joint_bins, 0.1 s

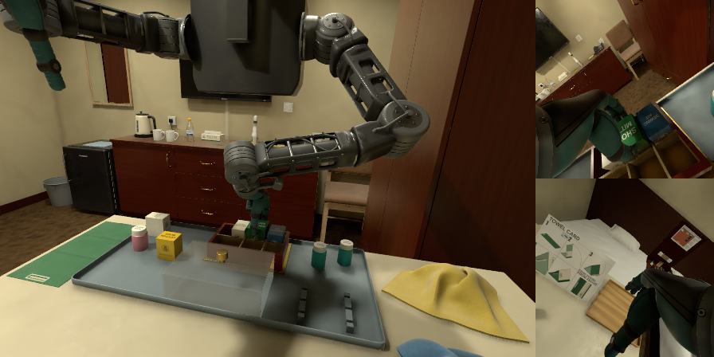R joints 90 33 -83 94 -122 79 -118, 629 -92 1212, 0 0 -100, 100 0 0, 96, tips 15 -12 123, 21 106 124, 4 106 125, -13 107 122. L joints 40 34 -83 106 80 -94 -111, 242 101 877, -2 -1 -100, 100 -3 -2, 50, tips 16 -14 124, 24 -79 125, 7 -79 125, -10 -42 56. Torso joints 489. Camera 862 239 1204, -94 -18 -30, -20 98 4

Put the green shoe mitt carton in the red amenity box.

128 128 128 128 128 128 128 255 128 128 128 128 128 128 128 128 128 128 128 128 127 128 128 127 127 129 127 93 128 128 128 128 128 128 128 128 128 128 128 128 128
